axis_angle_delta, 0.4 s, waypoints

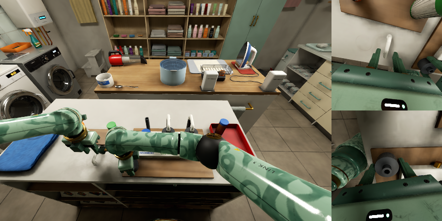R 339 153 31, 0 -1 -100, 98 20 0, 65. L 382 329 76, 0 0 -100, -1 -100 0, 35. Base. Head 0 45. Camera 124 1 590, 71 0 -71, 1 -100 0

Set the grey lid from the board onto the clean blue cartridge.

right position: 0.0 -0.1 -0.5; rotation: 0.77 -0.64 0.07 0.4; gripper: 2.1
left position: 0.0 0.0 0.0
base: 0.0 0.0 0.0
head: -0.1 0.0
